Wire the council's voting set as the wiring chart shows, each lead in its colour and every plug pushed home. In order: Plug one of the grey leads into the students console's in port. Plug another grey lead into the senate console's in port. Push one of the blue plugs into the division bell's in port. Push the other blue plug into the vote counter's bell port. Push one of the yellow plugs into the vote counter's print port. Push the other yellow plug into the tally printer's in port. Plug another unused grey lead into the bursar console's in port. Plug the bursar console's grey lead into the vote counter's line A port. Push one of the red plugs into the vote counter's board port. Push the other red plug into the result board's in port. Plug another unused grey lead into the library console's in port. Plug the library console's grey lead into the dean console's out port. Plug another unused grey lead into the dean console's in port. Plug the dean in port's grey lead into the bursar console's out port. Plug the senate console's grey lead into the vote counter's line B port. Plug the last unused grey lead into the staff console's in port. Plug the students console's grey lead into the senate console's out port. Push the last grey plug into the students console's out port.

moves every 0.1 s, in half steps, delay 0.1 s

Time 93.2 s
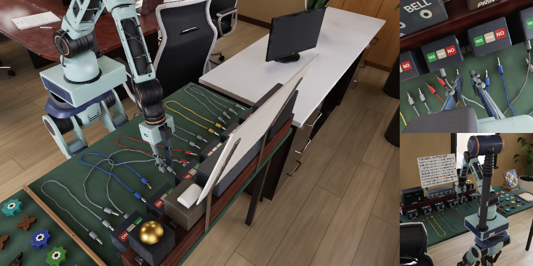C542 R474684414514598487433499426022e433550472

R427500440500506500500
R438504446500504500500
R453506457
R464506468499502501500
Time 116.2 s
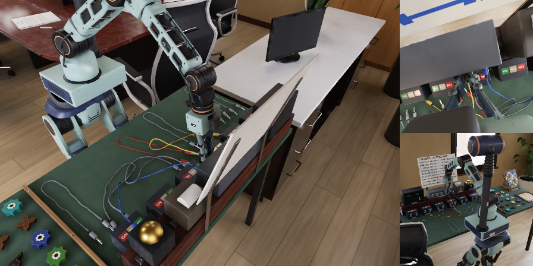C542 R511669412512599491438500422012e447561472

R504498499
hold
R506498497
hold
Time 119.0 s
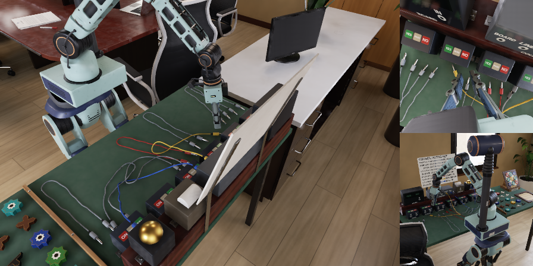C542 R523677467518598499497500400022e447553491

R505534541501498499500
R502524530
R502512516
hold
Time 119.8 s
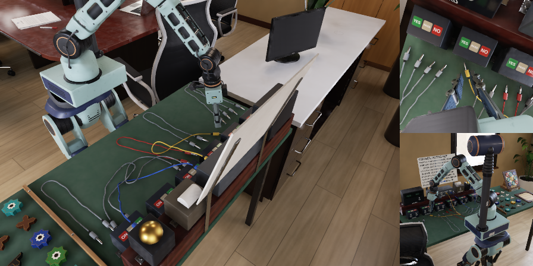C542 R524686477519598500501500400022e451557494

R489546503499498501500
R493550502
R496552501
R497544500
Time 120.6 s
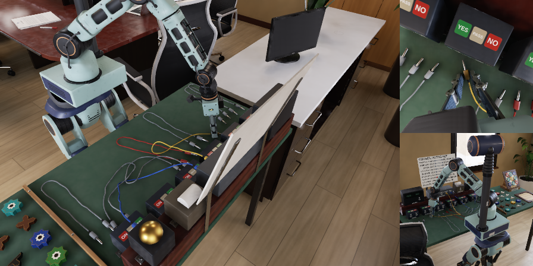C542 R522700478518598500501499400022e456564492

R500502500500500500490
R500502500500500500490
R500502500500500500490
R500502500500500500486
hold
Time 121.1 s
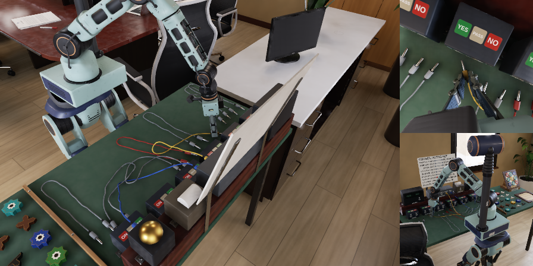C542 R522700478518598500501499400013e456564492

hold
hold
hold
R491476494500502500500
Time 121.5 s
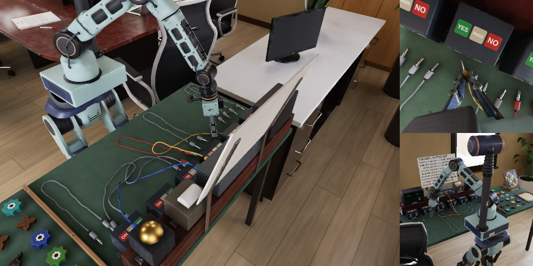C542 R522700478518598500501499400012e456564492

R480448486500504500500
R467428471500508500500
R457424455501514501500e449446501
R450430443501518501500
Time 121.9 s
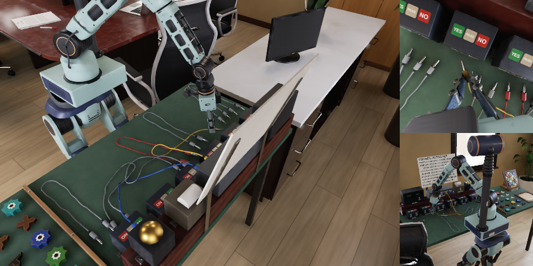C542 R517689473519598499497499400012e447553492

R447438434500520503500
R445448424499522501500
R444456420499522501500
R445464419500524500500
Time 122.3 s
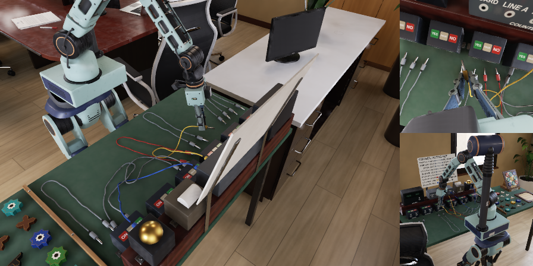C542 R506677460518598496483499402012e438546490

R445470416500526503500
R445474413499526501500
R447478412499524501500
R448480410500524500500
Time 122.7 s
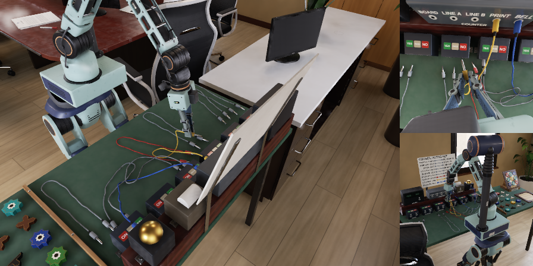C542 R494669442517598493464499407012e431542486

R449484406500524500500
R451490404499522501500
R451494407499522501500
R454496404499520499500
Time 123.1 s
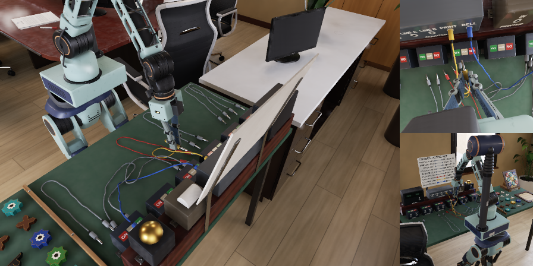C542 R482666421515598490448499414012e427542479

R458498406499514499500
R462504404499510501500
R471508407499506501500
R486514420
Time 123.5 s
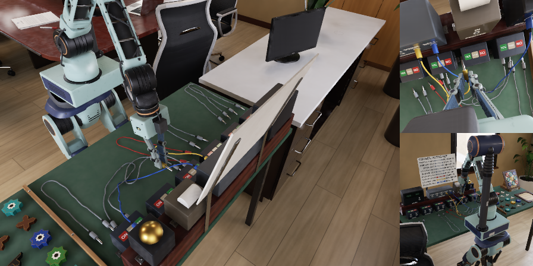C542 R472665400513598489438499421012e426547469

R499516438
R514512460
R521504479499500499500
R517500488
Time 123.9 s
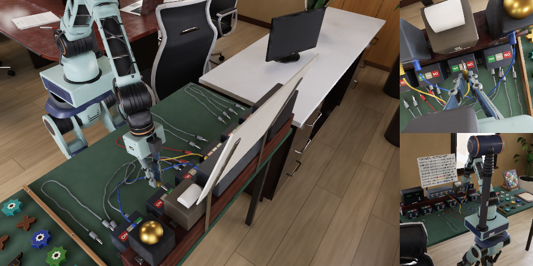C542 R472668386513598489438499422012e428554460

R508500494
hold
hold
hold
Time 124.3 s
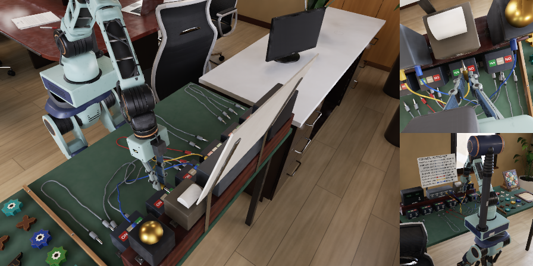C542 R474668384514598488438499422012e429555459

R508500494
R515500490e514512497
R520502488e516516496
R520502486e513516493
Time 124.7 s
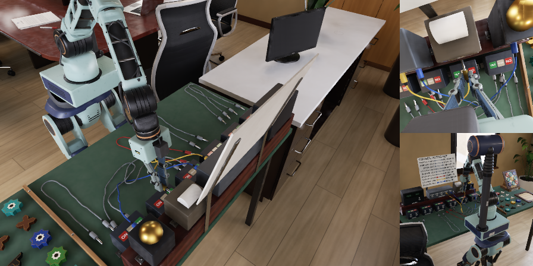C542 R476668382513598488438499422012e431557458

R524498481
R531498477
R534498474
R536500471
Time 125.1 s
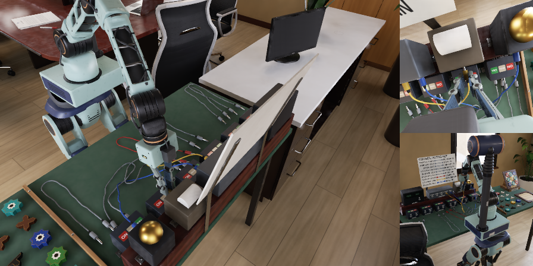C542 R481668379512599490438499422012e434561456

R534498474
hold
R511498491
R506498497
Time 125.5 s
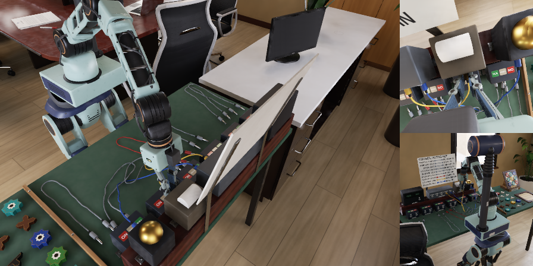C542 R483669377511599490438499422012e436566454

R504498499
hold
hold
R503496500
R499496501499500496510
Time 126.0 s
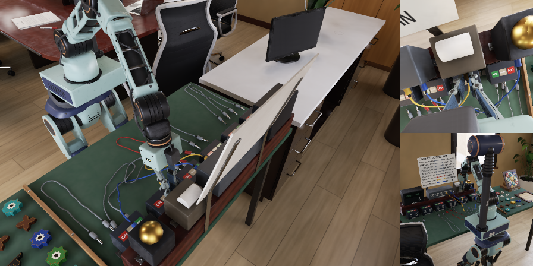C542 R483669377513599489438499422012e435564454

hold
R499498501499500499500
hold
R499498501
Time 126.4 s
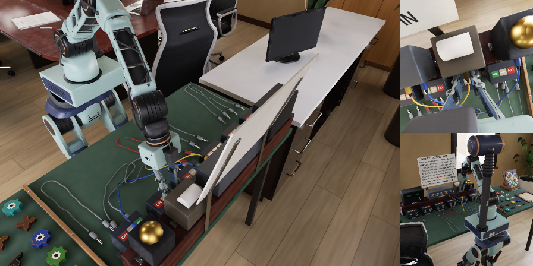C542 R483668377514598488438499422022e434563455

R497480503
R496464507
R502468527
R509480554
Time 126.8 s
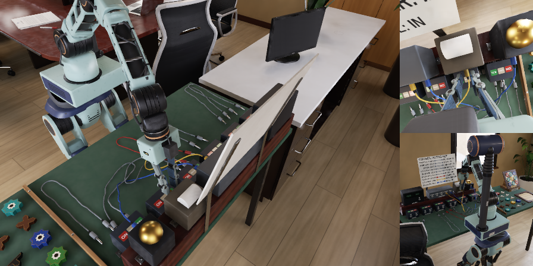C542 R482663379514598488438499422022e433560457

R518492579501498501500
R524500596501496501500
R525506600500494500500
R525510600500494500500
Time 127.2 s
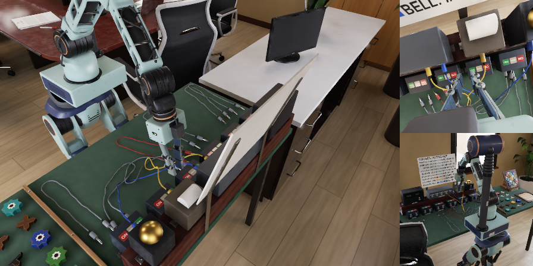C542 R487662397514598488439499421022e433552466

R525512603501494501500
R527516601501494501500
R525518597501494501500
R524520599501494501500
